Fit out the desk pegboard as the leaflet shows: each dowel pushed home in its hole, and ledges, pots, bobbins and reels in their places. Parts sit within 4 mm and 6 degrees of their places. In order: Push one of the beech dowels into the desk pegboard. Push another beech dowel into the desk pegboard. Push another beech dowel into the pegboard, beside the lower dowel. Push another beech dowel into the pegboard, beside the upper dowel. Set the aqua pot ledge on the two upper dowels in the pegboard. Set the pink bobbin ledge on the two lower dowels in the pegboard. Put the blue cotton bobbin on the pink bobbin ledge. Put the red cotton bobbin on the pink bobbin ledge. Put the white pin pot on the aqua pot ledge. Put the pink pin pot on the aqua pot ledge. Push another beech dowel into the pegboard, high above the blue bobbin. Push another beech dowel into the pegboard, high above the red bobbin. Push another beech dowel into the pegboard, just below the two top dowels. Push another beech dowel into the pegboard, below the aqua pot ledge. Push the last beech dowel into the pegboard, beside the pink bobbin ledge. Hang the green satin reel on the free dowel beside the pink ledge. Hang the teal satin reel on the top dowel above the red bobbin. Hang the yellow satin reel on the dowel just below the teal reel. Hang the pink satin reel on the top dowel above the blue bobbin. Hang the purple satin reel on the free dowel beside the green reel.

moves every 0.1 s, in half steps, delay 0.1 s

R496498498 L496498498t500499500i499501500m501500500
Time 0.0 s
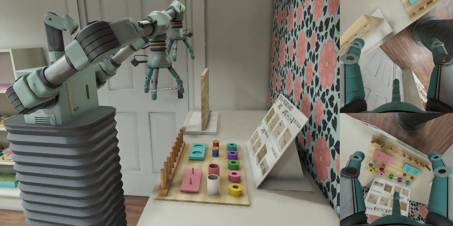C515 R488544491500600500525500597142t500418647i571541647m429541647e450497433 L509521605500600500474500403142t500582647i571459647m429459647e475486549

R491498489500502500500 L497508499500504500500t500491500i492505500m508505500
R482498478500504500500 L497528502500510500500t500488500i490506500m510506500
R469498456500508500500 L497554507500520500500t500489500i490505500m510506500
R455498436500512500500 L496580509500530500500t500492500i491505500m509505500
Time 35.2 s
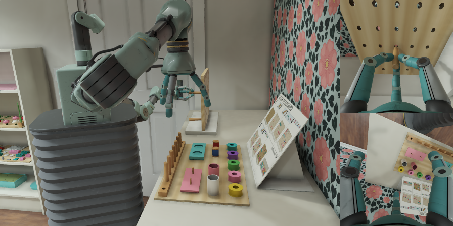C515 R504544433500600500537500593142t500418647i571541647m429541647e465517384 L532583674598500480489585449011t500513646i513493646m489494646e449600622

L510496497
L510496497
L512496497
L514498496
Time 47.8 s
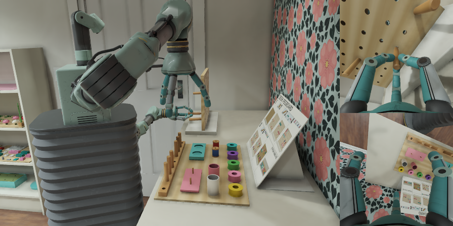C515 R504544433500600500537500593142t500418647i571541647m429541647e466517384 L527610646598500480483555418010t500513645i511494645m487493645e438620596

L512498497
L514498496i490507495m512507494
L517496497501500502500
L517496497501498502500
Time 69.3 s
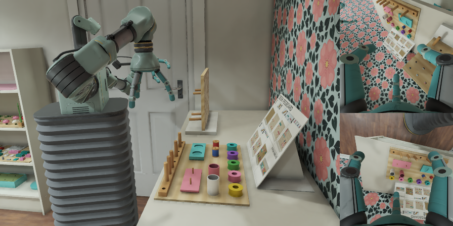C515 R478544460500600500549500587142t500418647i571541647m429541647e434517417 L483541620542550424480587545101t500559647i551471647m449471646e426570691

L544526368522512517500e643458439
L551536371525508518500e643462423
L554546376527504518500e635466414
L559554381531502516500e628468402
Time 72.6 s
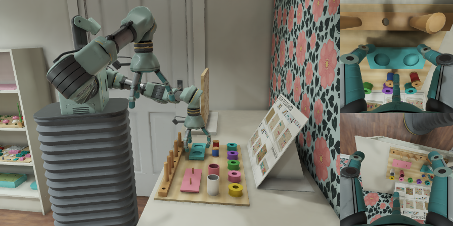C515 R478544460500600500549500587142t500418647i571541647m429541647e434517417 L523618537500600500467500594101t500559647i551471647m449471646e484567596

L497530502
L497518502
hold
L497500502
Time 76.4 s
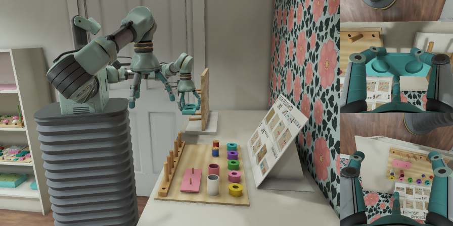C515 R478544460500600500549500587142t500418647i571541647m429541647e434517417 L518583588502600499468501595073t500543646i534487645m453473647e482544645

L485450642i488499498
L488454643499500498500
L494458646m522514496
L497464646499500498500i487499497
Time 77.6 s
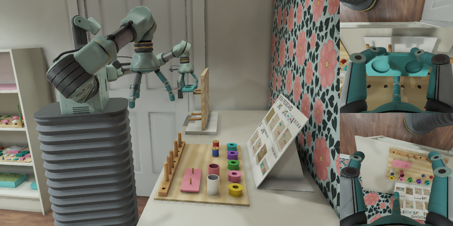C515 R478544460500600500549500587142t500418647i571541647m429541647e434517417 L523570658504600498468503595073t500543646i534487645m452474647e458536679

L539504612
L537508599
L534510584
L532510572
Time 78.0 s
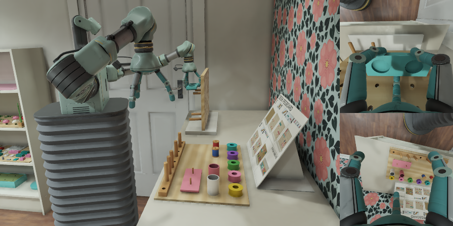C515 R478544460500600500549500587142t500418647i571541647m429541647e434518417 L530570675504600498469503595073t500543646i534487645m452474647e461537676

L524508556
L517506539i487497498m522514497
L508504521
hold
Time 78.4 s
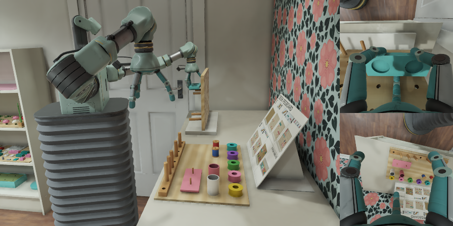C515 R478544460500600500549500587142t500418647i571541647m429541647e434518417 L535573686504600498469503595073t500543646i534486645m452474647e467535670

hold
L497496499
hold
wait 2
L495502496499500498500
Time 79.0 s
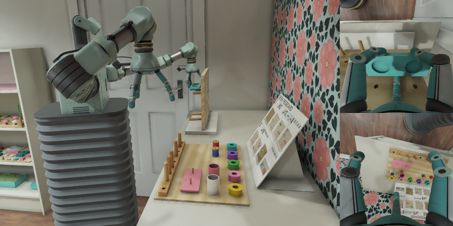C515 R478544460500600500549500587142t500418647i571541647m429541647e434518417 L535573687505600499469503595073t500543646i533486645m452474647e468535669

L493508492
L491514493
L491516493499500498500
L492516495
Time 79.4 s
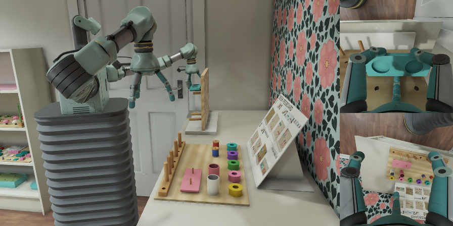C515 R478544460500600500549500587142t500418647i571541647m429541647e434518417 L535574686505600498469503595073t500543646i533486645m452474647e467537670

L495516496
L496514498
L497512499
hold
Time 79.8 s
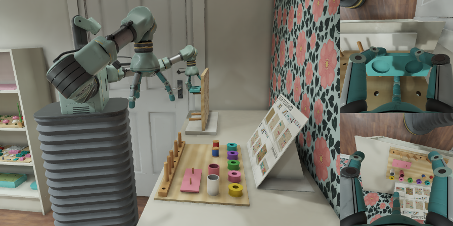C515 R478544460500600500549500587142t500418647i571541647m429541647e434518417 L535578686506600498469503595073t500543646i533486645m452474647e466539671

hold
L495500499
L495498499
hold
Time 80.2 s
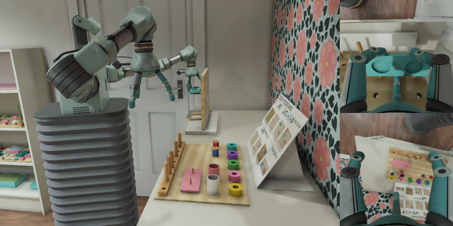C515 R478544460500600500549500587142t500418647i571541647m429541647e434518417 L535579686506600498469504595073t500543646i533486645m452474647e465540672

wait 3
L495498499
L493498497
hold
hold
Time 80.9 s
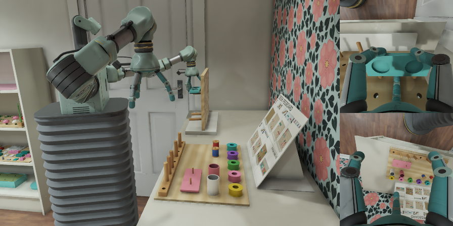C515 R478544460500600500549500587142t500418647i571541647m429541647e434518417 L535579686506600498469504595073t500543646i533486645m452474647e465540672

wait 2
Lt500495499i490498498m518511498
Lt500498500i497499500m506504500
Lt500501500i501500500m499500500
Lt500502500i502499500m499499500
Lt500503500i503498500m498499500
L497498499t500504500i504497500m497498500
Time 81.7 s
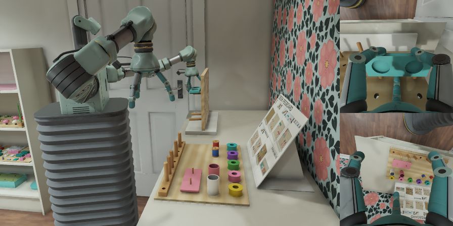C515 R478544460500600500549500587142t500418647i571541647m429541647e434518417 L534579685506600498469504595077t500545646i534486645m449473647e465540672

Lt500514500i516488501m491494500
Lt500512500i514488501m493495500
Li510490501m498497500
Lt500502500m503501500
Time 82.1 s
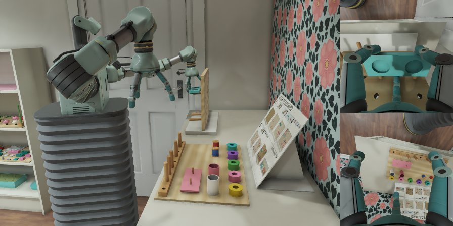C515 R478544460500600500549500587142t500418647i571541647m429541647e434518417 L535579685506600498469504595100t500556646i547476646m442468647e465540672

L496496500499500498500m505502500
L496494500497500488500i501499500m506503500
L491492501496500477500
L489488502493500465500e442546551
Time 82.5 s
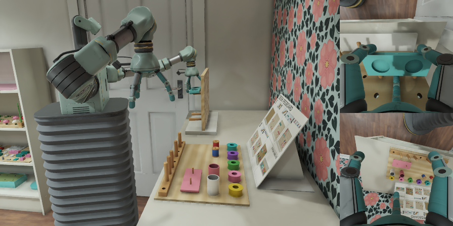C515 R478544460500600500549500587142t500418647i571541647m429541647e434518417 L535579685507600498469504595102t500558646i550472647m447470647e464541673

L486486504490500457500i500499500
L486484504490498452500
L484484505491498450500
L485484502491500450500m501500500
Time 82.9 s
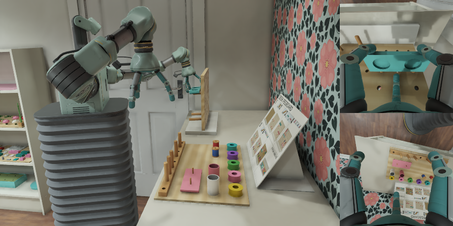C515 R478544460500600500549500587142t500418647i571541647m429541647e434518417 L534577686528596493471515594100t500558646i550471647m449471647e453549682

L485486502492500451500
L487486501493500453500
L491488501492500456500
L502490499494500466500
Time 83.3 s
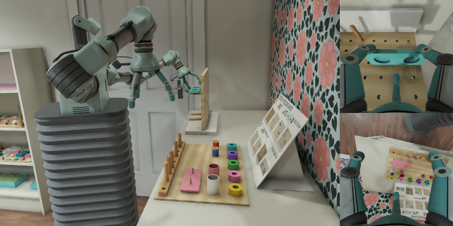C515 R478544460500600500549500587142t500418647i571541647m429541647e434518417 L533575686553584489476527593100t500558646i550471647m450471647e438557690

L515492498497500479500
L525492494498500489500
L530494491
L526496493
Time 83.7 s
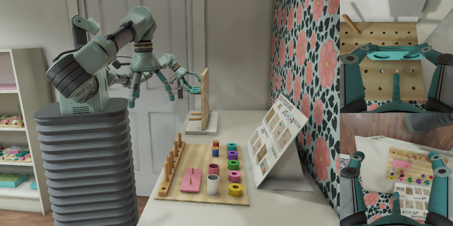C515 R478544461500600500549500587142t500418647i571541647m429541647e434518417 L535573686565575487481533592100t500558646i550471647m450471647e433560691

L520496495
hold
hold
hold
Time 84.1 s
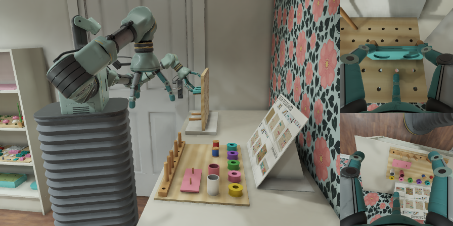C515 R478544460500600500549500587142t500418647i571541647m429541647e434518417 L539573685566574487481533592100t500558646i550471647m450471647e437561690

L499498498
hold
hold
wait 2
L500496500
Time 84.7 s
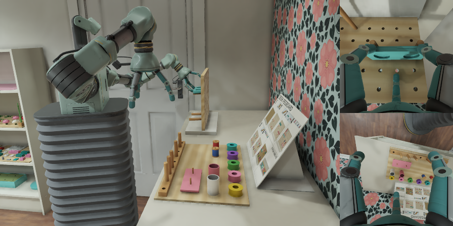C515 R478544460500600500549500587142t500418647i571541647m429541647e434518417 L539573685566574487481533592100t500558646i550471647m450471647e437561689

hold
hold
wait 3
L500496500
L502496499
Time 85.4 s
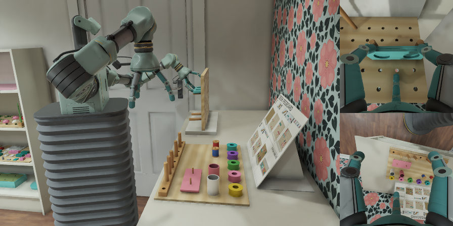C515 R478544460500600500549500587142t500418647i571541647m429541647e434518417 L539573685566574487481533592100t500558646i550471647m450471647e438561689

L504498500
L504498500
L503498501
hold
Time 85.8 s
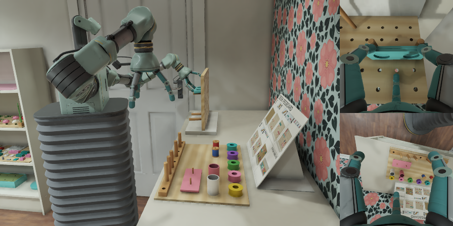C515 R478544460500600500549500587142t500418647i571541647m429541647e434518417 L540573685566574487481533592100t500558646i550471647m450471647e439561689

hold
hold
hold
L498498501500502500500
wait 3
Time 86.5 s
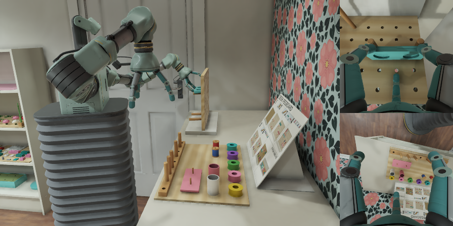C515 R478544460500600500549500587142t500418647i571541647m429541647e434518417 L541573685566574487481533592100t500558646i550471647m450471647e439561689

hold
L487490501i501500500m499500500
L474484499
L460482487498500504500
L452488466496498509500
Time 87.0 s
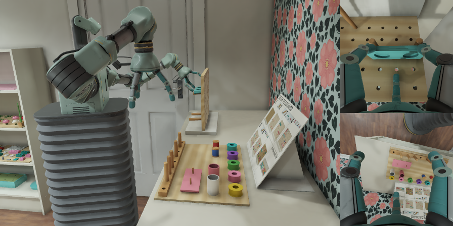C515 R478544460500600500549500587142t500418647i571541647m429541647e434518417 L539572685565574486482533593101t500558646i551471647m449471647e438560689

L451500434494498518500
L454514408493496523500
L460524387495496526500
L463530377495496526500
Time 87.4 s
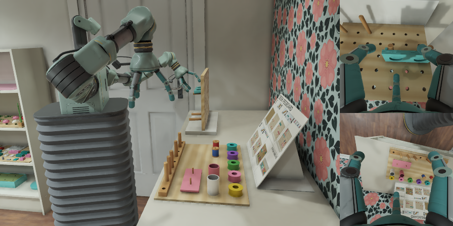C515 R478544461500600500549500587142t500418647i571541647m429541647e434518417 L532572677560579485478534591101t500558646i551471647m449471647e434558692

L466532373497498525500
L468532372497498525500
L469530371497498523500
L471530370499498522500e561504466
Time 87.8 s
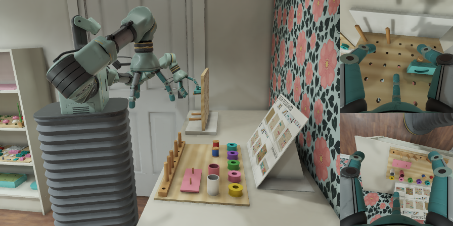C515 R478544460500600500549500587142t500418647i571541647m429541647e434517417 L525579654547587485471532590101t500558646i551471647m449471647e438557690

L473528369499498522500
L477528369501498521500
L479526368500496519500
L479524368501496518500
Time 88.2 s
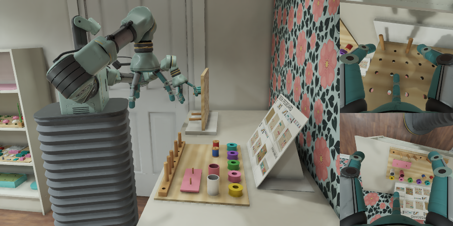C515 R478544460500600500549500587142t500418647i571541647m429541647e434518417 L521583636538591485466529590101t500558646i551471647m449471647e448557684

L481524367501496518500
L483524368503498517500e585494423
L484526369504498519500e586496413
L485526374503498517500
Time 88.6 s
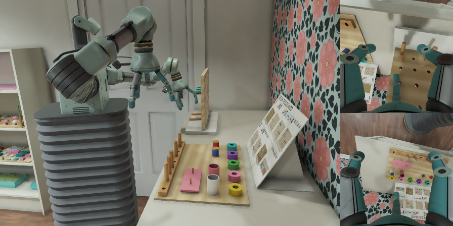C515 R478544460500600500549500587142t500418647i571541647m429541647e434518417 L518588614529595487462524589101t500558646i551471647m449471647e461555674

L488522391504498514500
L490518413504498511500
L493510446
hold
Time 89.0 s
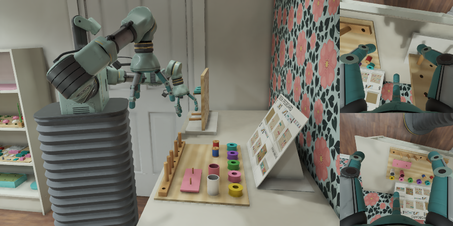C515 R478544460500600500549500587142t500418647i571541647m429541647e434518417 L516592594520598491459517589101t500558646i551471647m449471647e472554661

hold
hold
hold
hold
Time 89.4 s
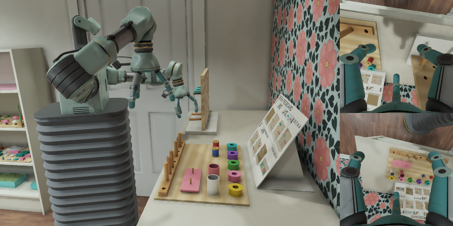C515 R478544460500600500549500587142t500418647i571541647m429541647e434518417 L515593592519598491458516589101t500558646i551471647m449471647e474554658

hold
hold
B500494498
B500484495
B499473491
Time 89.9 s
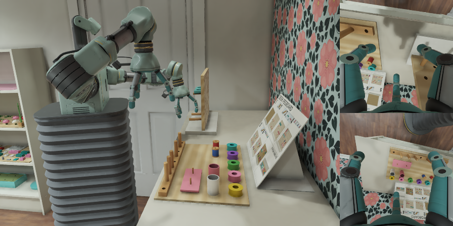C515 R478544460500600500549500587142t500418647i571541647m429541647e434518416 L516593591519598491458517589101t500558646i551471647m449471647e474554657

B499462488
B499453485
B498446482
B498442481
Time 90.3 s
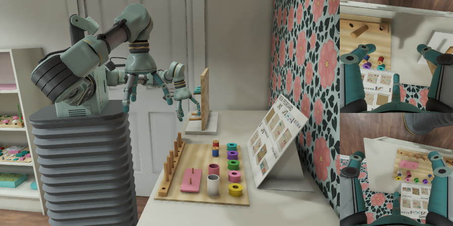C515 R476544443500600500552500585142t500418647i571541647m429541647e430518400 L517593573519598490461517591101t500558646i551471647m449471647e479553640

B498439480
B498439480
B497442481
B498447483
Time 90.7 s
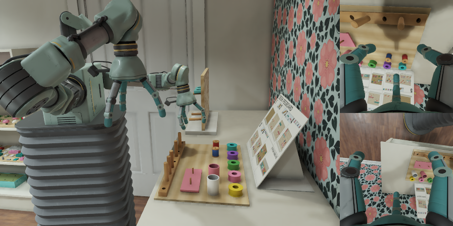C515 R471544412500600500557500582142t500418647i571541647m429541647e422518373 L520593540518598489467516593101t500558646i551471647m449471647e484554610

B499454485
B499463488
B499474491
B500485495
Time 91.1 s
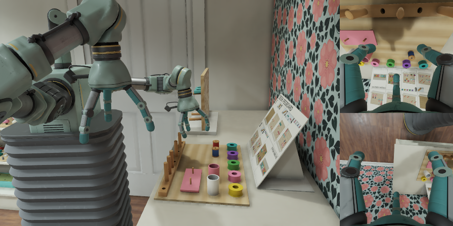C515 R465544389500600501560500580142t500418647i571541647m429541647e416517353 L520593514518598489471516594101t500558646i551471647m449471647e488554587

hold
hold
hold
hold
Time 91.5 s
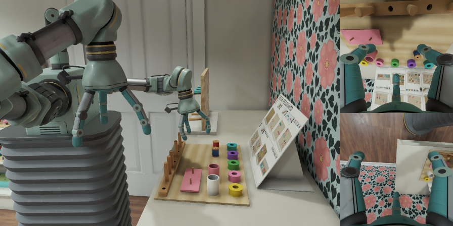C515 R464544386500600500561500579142t500418647i571541647m429541647e414517349 L520593511517598488472517594101t500558646i551471647m449471647e488554583

L496496493500500500500
hold
hold
hold
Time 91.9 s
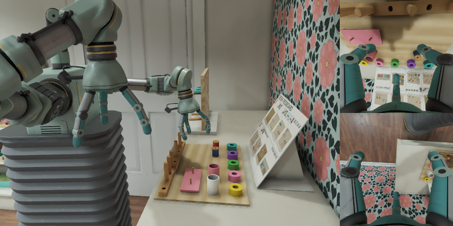C515 R464544385500600500561500579142t500418647i571541647m429541647e414518349 L520593510517598488471517594101t500558646i551471647m449471647e488554582

L499498505
hold
hold
hold
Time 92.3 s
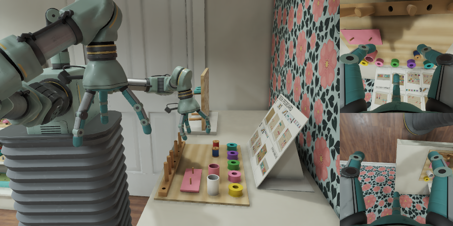C515 R464544386500600500561500579142t500418647i571541647m429541647e414517349 L520593510517598488471517594101t500558646i551471647m449471647e488554582

L492508479
L487520454503500501500
L478536420507498503500
L475548396510498505500
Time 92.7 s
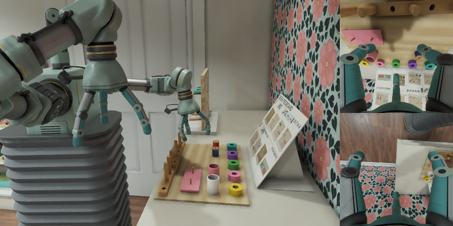C515 R464544385500600500561500579142t500418647i571541647m429541647e414518349 L519594508517598488471516594101t500558646i551471647m449471647e489554580

L471552378512498509500e534518370
L469552371512498512500e527522355
L469550374512498516500
L469550383509498518500
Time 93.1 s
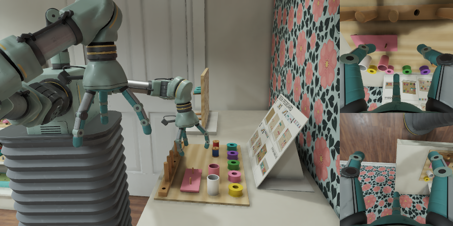C515 R464544385500600500561500579142t500418647i571541647m429541647e414518349 L515601492514599494470510595101t500558646i551471647m449471647e494556561

L476552409507498519500
L481550437503498517500
L489534467
hold
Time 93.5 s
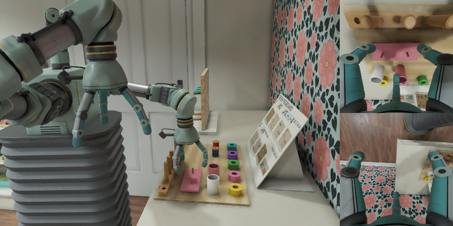C515 R464544385500600500561500579142t500418647i571541647m429541647e414517349 L510611473502600500468501595101t500558646i551471647m449471647e495559542

hold
hold
L498498501500500500500
hold
